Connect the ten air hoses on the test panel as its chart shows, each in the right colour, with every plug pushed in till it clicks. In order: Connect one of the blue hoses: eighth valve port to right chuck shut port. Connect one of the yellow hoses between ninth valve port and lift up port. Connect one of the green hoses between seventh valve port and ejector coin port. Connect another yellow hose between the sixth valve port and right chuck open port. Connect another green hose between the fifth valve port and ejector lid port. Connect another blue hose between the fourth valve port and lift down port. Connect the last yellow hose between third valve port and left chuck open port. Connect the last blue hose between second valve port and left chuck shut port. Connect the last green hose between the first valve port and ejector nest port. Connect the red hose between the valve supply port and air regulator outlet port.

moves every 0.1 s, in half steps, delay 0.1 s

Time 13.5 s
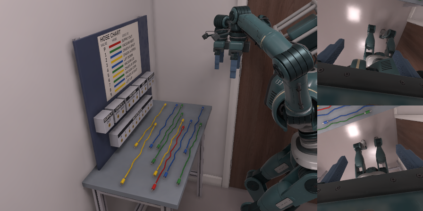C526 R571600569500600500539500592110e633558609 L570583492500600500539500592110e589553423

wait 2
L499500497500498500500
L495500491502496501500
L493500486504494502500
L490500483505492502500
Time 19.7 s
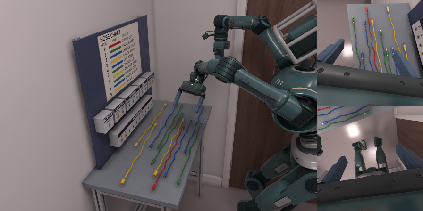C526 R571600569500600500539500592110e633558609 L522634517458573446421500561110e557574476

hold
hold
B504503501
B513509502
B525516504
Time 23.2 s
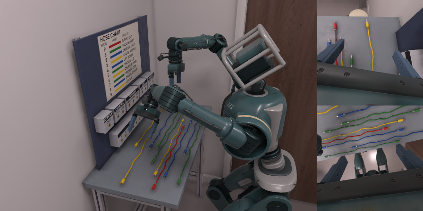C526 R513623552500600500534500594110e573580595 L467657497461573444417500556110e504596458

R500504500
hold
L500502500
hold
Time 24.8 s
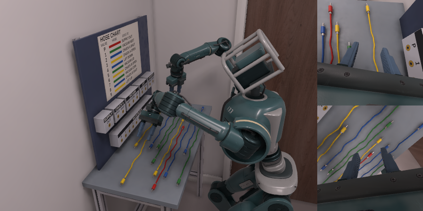C526 R514647586495595529579485560038e582587608 L471668508461573444418500557042e504605471

R504562591518534510500e502556545 L509528530
R504560591518534508500e499556541 L510530531
R504560591518534508500e500552535 L511530529
R503558587518534510500e500552530 L509528528
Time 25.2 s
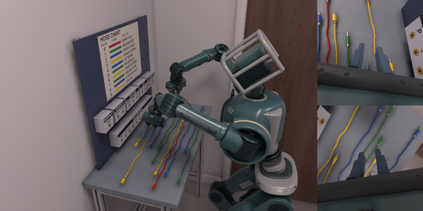C526 R515660606499591542592484536024e582599617 L473674515461573444418500557026e505610477

R506558586518534508500 L509528528
R505556583516534507500e497546521 L508526527
R504554580516534509500e496548520 L508526527
R504550576518534510500e492540514 L508524526
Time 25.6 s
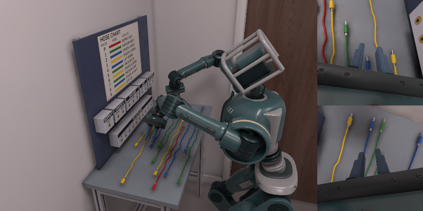C526 R517674626507584554599488506024e582609621 L475681521461573443418500557026e507615484

R506546570518534508500e489540510 L507522523
R507542564518532508500e486540507 L506520520
R505540559518532510500 L506518520501500498500
R504532550516532509500 L505516518
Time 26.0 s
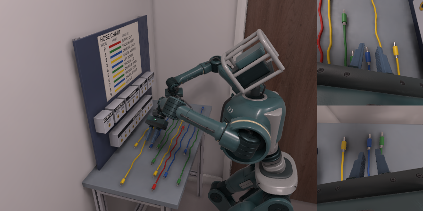C526 R518682639515578561598493484024e579617623 L476685526461573443418500557026e508619488

R504526541515528506500 L505514513
R502516525509518504500 L503510508
R502508510505508502500
hold
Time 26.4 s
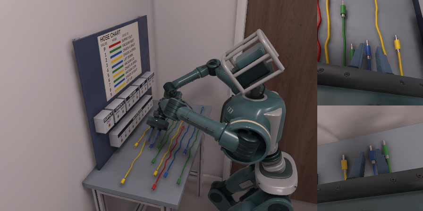C526 R519687646523573564594500467024e576620622 L477687528462573444418500557026e509621490

R500500500500500500500
hold
hold
R501512498500498500500 L500508496
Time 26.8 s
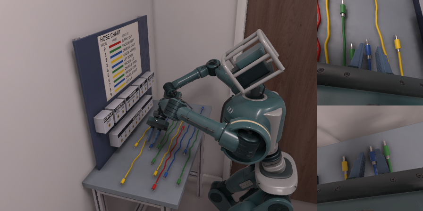C526 R519687646523573564594500466024e576620622 L477687528462573444418500557026e509621490

R502526496500496500500 L498520490502498501500
R503534497498496499500e501526507 L498528490
R503532499e501530507 L498528495
R502522501 L500520500
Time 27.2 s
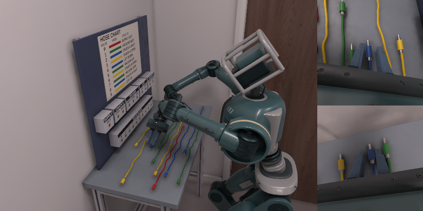C526 R520692646522573564595499468024e576624623 L477691526462573444417500556026e508623489

hold
L499504502500500500500
R499500502500500500476 L499504502500500500474
hold
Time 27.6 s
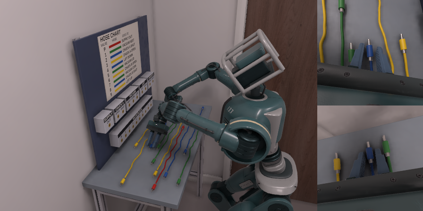C526 R520694646522573564595500468024e576625623 L477693526462573443417500556026e508623490

hold
hold
hold
hold
R503480499 L501482498
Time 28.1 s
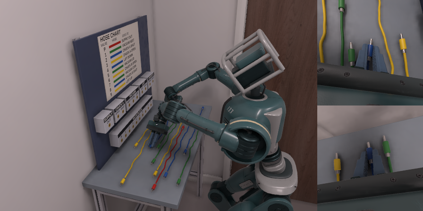C526 R520694646522573564595500468013e576625623 L477693527462573443417500556013e508623490

R505456498 L503458497
R508434497 L508434497
R510426493500498500500 L512426499
R506424492500486500500 L510430507502506501500
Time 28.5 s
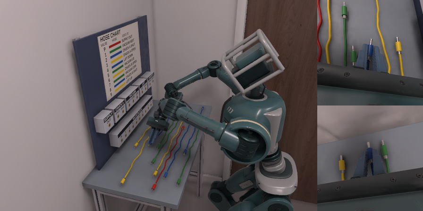C526 R521684645521574564595500469013e580620624 L478683526462573444417499556013e508616487

R502426490501474503500 L510442517505512502500
R498430486501466503500 L508454527507516503500
R494432484499462502500 L505462537512520503500
R488436482499462502500 L504472545514526504500
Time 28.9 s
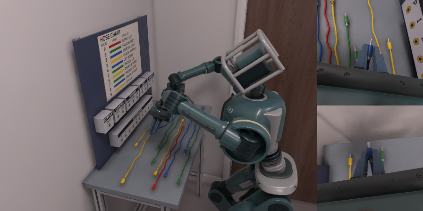C526 R521667642504574567600501492013e590615626 L480670532454576453424494565013e510609486

R487438479499462502500 L503478552515528506500
R486442476499462502500 L505486559515530505500
R484444476499460502500e532486501 L503490563517532505500
R483448475499460502500 L501494566519534506500
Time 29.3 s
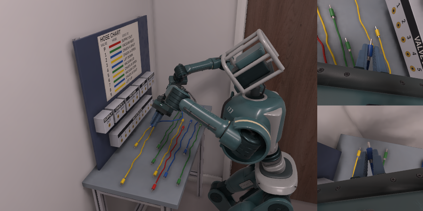C526 R518656638487574566599503517013e597612627 L481667542444578470438485577013e512606486

R479450473499462502500 L504498570519534506500
R479454473499462502500 L504502571517534505500
R477456472499462502500 L503506573517534505500
R477460472498462504500 L504508576519534506500
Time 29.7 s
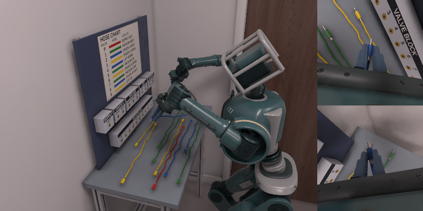C526 R513645632468574558589504545013e602611627 L482667557437577495460472587012e513606488

R476464474498460504500 L505508574519534506500
R475468473498460504500 L505510574519534506500
R474474475499462502500 L505512574519534506500
R473480477499462502500 L504514570519534506500
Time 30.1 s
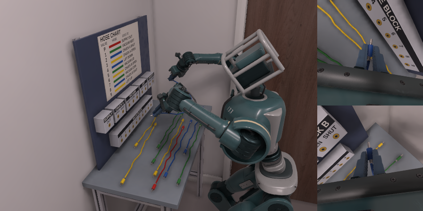C526 R508638627451574546573507568013e604612627 L483669573435573522483459590012e512610489

R472484479499460502500 L503512567519534506500
R473492482499460502500e508504501 L505512563517534505500
R472498485498462504500 L506512562517532505500e496520505
R470504489498464504500 L504512554515528505500
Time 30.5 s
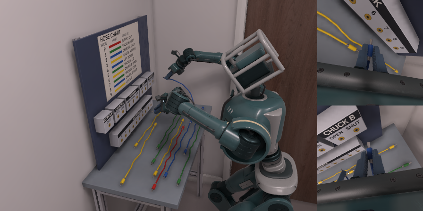C526 R502635623439574529550508586013e606613628 L484671587441566546507447585013e511615491

R470514493499468502500 L505510548515526505500
R469526502499480502500 L504510541514524504500
R471530507 L503506532509518504500
R482522505 L501502518505510502500
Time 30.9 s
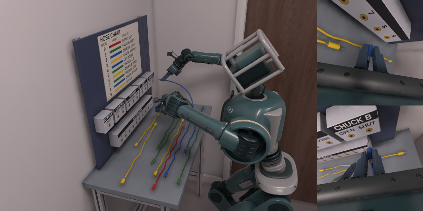C526 R496639622433573516533509594013e603615628 L485673597449559563524439576013e510619491

hold
R500500500
hold
hold
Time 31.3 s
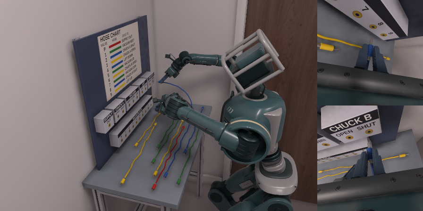C526 R494641622433573516533510594013e603615628 L485674598450557565526438574013e510620491

L500500500
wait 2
R493502506501498498500 L488500503500502500500
R485502513 L475500507500504500500
R479502517499498497500 L470502509500504500500
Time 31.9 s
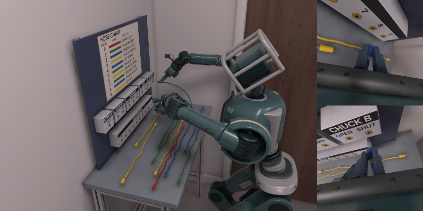C526 R492641624434573516532509594013e602615628 L482674599451557566528438574013e510621492

R476500514 L473500508
R474500510 L477500507500502500500
R474500508 L477500507
R476500509501500503500 L475500507501500503500
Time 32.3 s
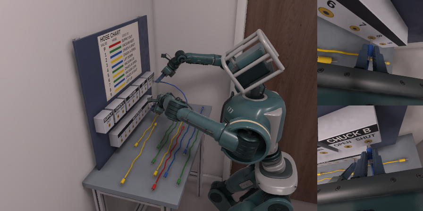C526 R488641626434574515532509594013e597614627 L477674601452557567529438573013e510623492

R477500507 L474498504501498503500
R476498509502500505500 L466496503502496505500
R478498510503502508500 L461492500502494505500
R475498511504502511500 L457492499502494505500
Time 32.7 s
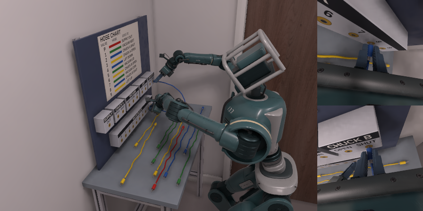C526 R486641627434573515532509594013e595614627 L475674602452557567529439573012e511625494

R475496511 L451490498503492508500
R481496509503502508500
R482496507501502507500 L460490496
R489498506501500503500 L479494497501498503500
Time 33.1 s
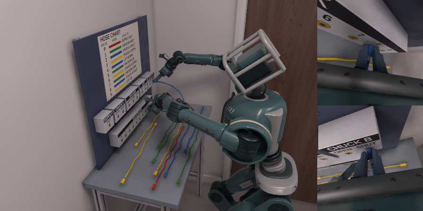C526 R485641628433572516532509594013e595614627 L474674602451556567529438573012e511625494

R494500504499500497500 L496498500501500498500
R495500502499500497500 L500500500500500500500
hold
hold
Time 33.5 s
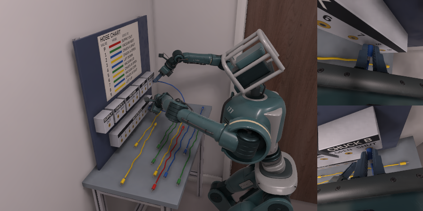C526 R485641628435574515532509594013e594614627 L474674602452557567529438573012e510625494

R498502499500500500500
hold
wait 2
R500500500500500500500
hold
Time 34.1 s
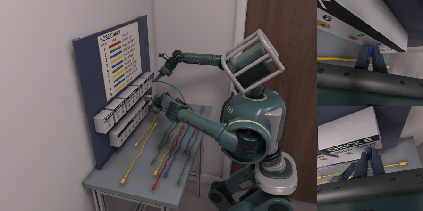C526 R485641628434574515532509594013e594614627 L474674602452557567529438573012e511625494

R500500500
hold
R500500500500500500510 L500500500500500500510
hold
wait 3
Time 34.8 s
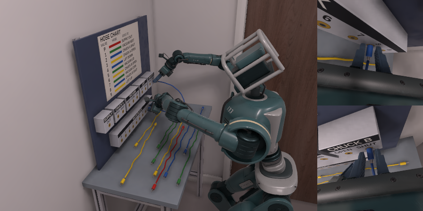C526 R485641628434574515532509594023e595614627 L474674602452557567529438573022e511625493

R502490501 L501492494
R506474501 L504478482
R517458496 L506472467498496499500
R528450491 L506480457495492498500
R539458482502504501500 L502490446490486498500
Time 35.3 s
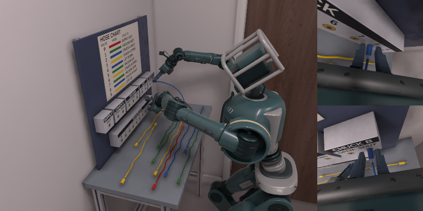C526 R487635627434574515532509594023e597612627 L475670597451558565527439574022e508619488

R542472470503512499500 L496496439486482498500
R542490459501522498500 L490502434484478497500
R541506451501530498500 L486508428482476496500
R544524445501534498500 L481514424479472497500
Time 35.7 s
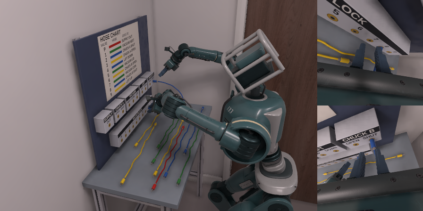C526 R496630620437574523543508590023e600610626 L474669584444564552515447583022e507613483

R544536441503536497508e491476490 L479516423477470497514
R543550438503538497500 L477520422477470497500
R542560435502540496500 L476522420477470497500
R543572436502540496500 L475524419477468497500
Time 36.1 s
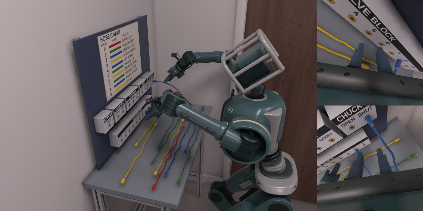C526 R505638607446574541565505576031e596606624 L469673567437572528496460592036e506610481

R541578437501540498500 L476524422477468497500
R537582440501540498500 L477526424477468497500
R537588440502540496500e415486460 L476526426476468496500
R535588441502538496500e409492453 L478524431477470497500e503508512
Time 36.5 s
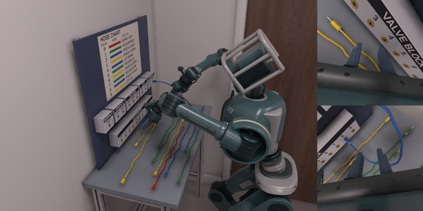C526 R514655593462574556584503553031e581602618 L464678550435576500473476593036e506612481

R535588441501538498500 L483524435477470497500
R531584444501538498500e405514443 L485522441479472497500
R530580447501538498500e413506434 L487522446479474497500
R525572452501536498500e425512437 L490518454483476499500
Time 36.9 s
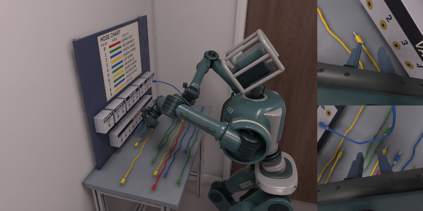C526 R521673581480573565596501528031e561604605 L460683537440576475453492588036e506615483

R522562460501530498500e437526448 L492514464486480498500
R514542473501520498500e461526470 L493510475490486498500e496522505
R505518489500510500500e484512486 L496504489496494500500e496514500
Le498506499
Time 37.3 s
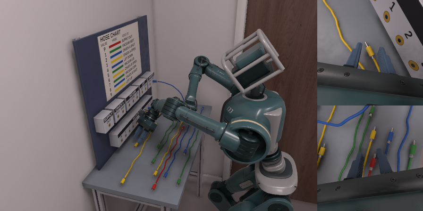C526 R525684574494572569600499510031e551608598 L458686530445573461442500582036e506619485

R500500500
R500500500
L497508503
L490522507
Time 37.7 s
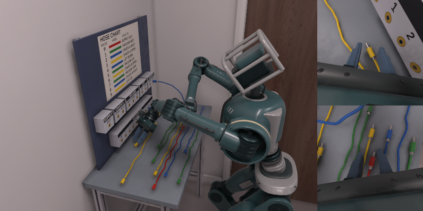C526 R525684574494572569600500509031e551608598 L458686530444573461442500582036e506619485

L490532507e494538504
L494534504e492538499
L498524499
hold
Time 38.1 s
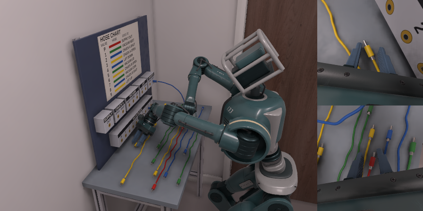C526 R525684574494573569600500509031e551608598 L456693531444573461442500582036e505626486

hold
L500500500500502500463
hold
hold
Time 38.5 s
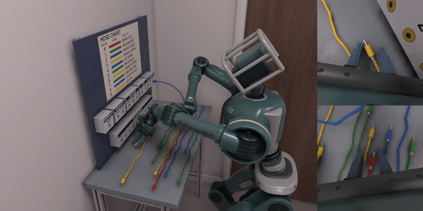C526 R525684574494573569600500509031e551608598 L456693531444573461443500582023e505625485

hold
hold
hold
hold
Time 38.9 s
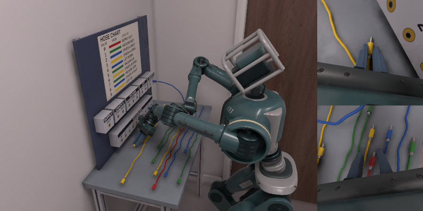C526 R525684574494573569600500509031e551608598 L456693531444573461443500582013e505625485

L499494493500498500500
L496480479500496500500
L488476453500494500500
L481482428500494500500
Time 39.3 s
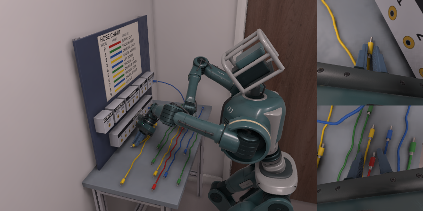C526 R525684574494573569600500509031e551608598 L455689524445573459440500580013e503622481

L475490413500492500500
L472496405500492500500
R473500506 L470498404498492499500
R432500516 L472498405498492499500
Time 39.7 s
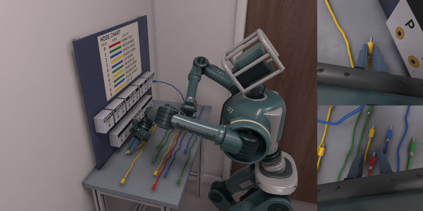C526 R523684574494572569600500509031e551608598 L449688507447573457437500577013e498618466

R404502525498500499500 L472498405500492500500
R393502529 L472500405500492500500
R391504535 L471498402500492500500e492506418
R394508538 L472498405500492500500e495510421
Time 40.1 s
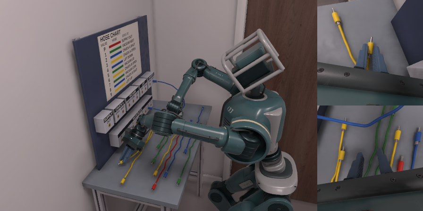C526 R501685581495573568600499509031e548612595 L443688487449573454432500574013e496616449

R400510539 L474500410498492499500e500508430
R410510537 L478498427498492499500e502512442
R438508527 L488498453e500520454
R470504513 L494500478e501510478
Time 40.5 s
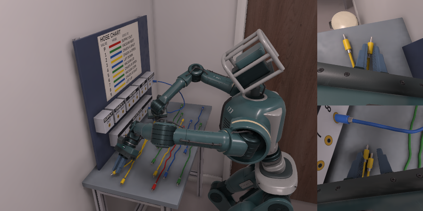C526 R483687589495573568600499509031e543617590 L439688471452573451429500570013e496619436

Le501504494
hold
hold
R498504499500500500491
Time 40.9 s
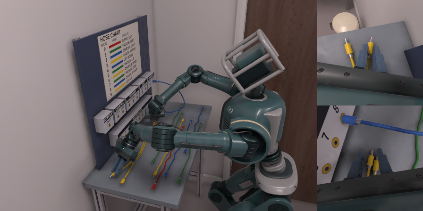C526 R482687589494573568600499509031e543617590 L439688470452573451429500570013e496620436

R495518496500508500500
R492530494499514502500
R491530496499512502500
R491522500
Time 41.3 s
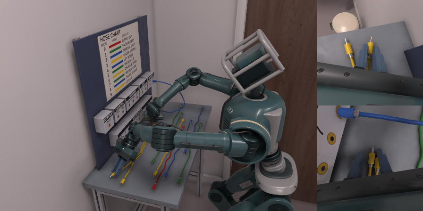C526 R481691588499573569600500502026e540621587 L438688471452573451429500570013e496620436

R494522499
R496524498498500499479
R500524496
hold
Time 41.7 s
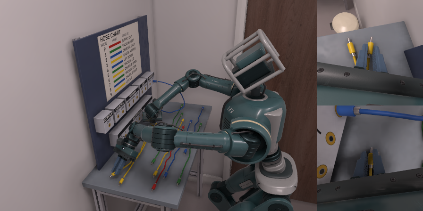C526 R480692589499572570600500501012e539623586 L439687471452573451429500570013e496620436

R499522493
hold
hold
R501500492 L505492509502506501500
